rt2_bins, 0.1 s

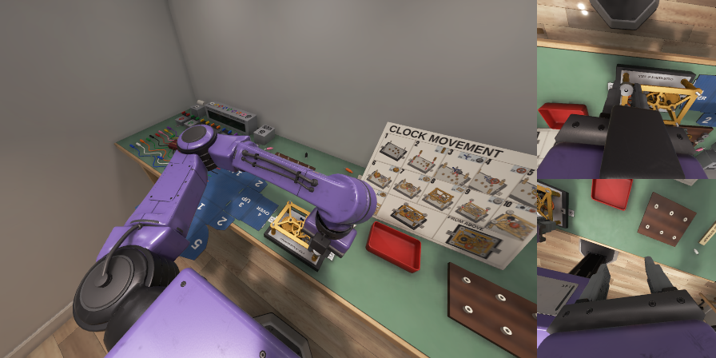R 370 -247 315, 0 0 -100, 46 -89 0, 62. L 339 32 89, 0 1 -100, 13 99 1, 23. Base. Head 32 46. Camera 118 42 538, 58 37 -72, 53 -85 0

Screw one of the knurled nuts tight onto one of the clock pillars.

0 128 128 128 128 128 128 87 128 128 129 128 128 83 255 128 128 128 128 128
